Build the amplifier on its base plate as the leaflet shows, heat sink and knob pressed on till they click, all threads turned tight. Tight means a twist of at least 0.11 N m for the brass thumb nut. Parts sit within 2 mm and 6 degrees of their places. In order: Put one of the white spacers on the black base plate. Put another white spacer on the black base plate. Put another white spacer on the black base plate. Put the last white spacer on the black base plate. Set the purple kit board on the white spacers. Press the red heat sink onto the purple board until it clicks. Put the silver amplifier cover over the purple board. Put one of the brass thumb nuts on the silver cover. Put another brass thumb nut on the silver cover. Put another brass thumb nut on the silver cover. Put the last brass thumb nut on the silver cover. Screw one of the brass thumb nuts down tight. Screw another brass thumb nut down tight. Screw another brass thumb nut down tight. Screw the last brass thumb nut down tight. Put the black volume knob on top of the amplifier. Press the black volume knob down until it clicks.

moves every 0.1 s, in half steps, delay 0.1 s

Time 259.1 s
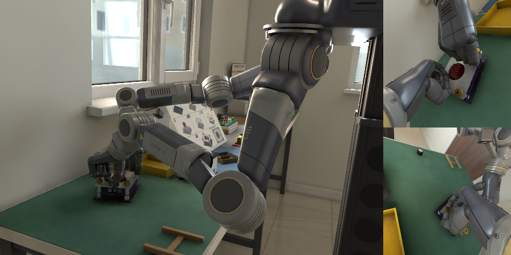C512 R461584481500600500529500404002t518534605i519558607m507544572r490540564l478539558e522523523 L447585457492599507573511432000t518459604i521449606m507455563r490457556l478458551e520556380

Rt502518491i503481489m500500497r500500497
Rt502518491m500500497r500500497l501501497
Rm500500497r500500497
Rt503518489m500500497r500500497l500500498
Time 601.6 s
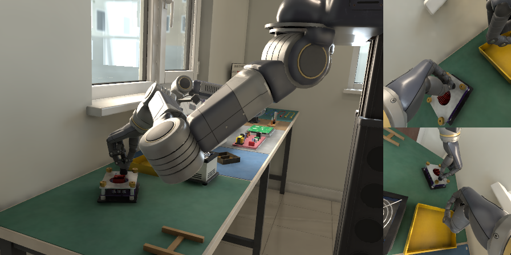C512 R471570515494600493431491429000t517539605i519551608m507544568r490541560l479540555e561536565 L453575477498600502592502462000t513462625i523455624m506453623r490458558l478459553e492538389

hold
hold
L503546495
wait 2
Lr499499499l500500499
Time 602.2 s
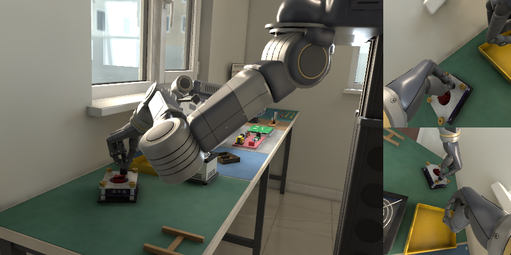C512 R471570515494600493431491429000t517540606i519551608m507544568r490541560l479540555e561536565 L453575477498600501592502462000t513462625i522456624m506453623r490457556l478458551e492538389

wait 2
L503532496
L503520496
L501506496
Rt501501499 L503490496
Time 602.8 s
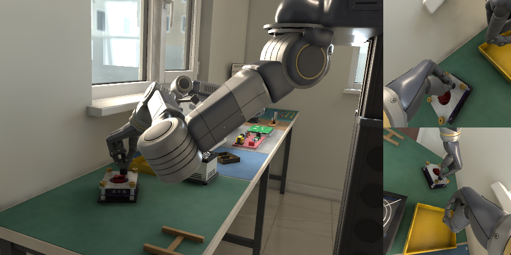C512 R471570515494600493431491429000t517540606i519551608m507544568r490541560l479540555e561536565 L453575477500600500592500462000t513461625i523455624m506453624r489457556l478458551e491537389

L503470496m500504498
L502456498t501495499i500498501m500499500r500501501l501500501e485478501
L502470500r500502503l501501503
L502490500t501493498m500501499r500502505l501502504
